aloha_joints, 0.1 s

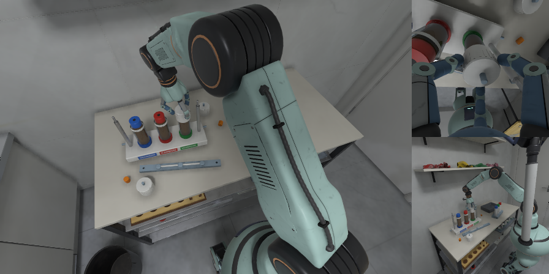R joints -16 37 80 -13 62 128, 555 111 201, -1 -18 -98, -27 -95 18, 61, tips 0 -38 147, 33 20 147, -34 19 147. Torso joints 305. Base. Head -19 55. Camera 38 186 747, 54 -19 -82, -33 -95 0
[-0.272, 0.652, 1.392, -0.226, 1.075, 2.236, 0.43, 0.000, -0.038, 0.147, 0.033, 0.020, 0.147, -0.034, 0.019, 0.147, 0.305, 0.000, 0.000, 0.000, -0.333, 0.961]

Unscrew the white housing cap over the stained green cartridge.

[-0.273, 0.653, 1.391, -0.228, 1.078, 2.196, 0.31, 0.000, -0.033, 0.147, 0.033, 0.019, 0.147, -0.030, 0.017, 0.147, 0.305, 0.000, 0.000, 0.000, -0.333, 0.960]
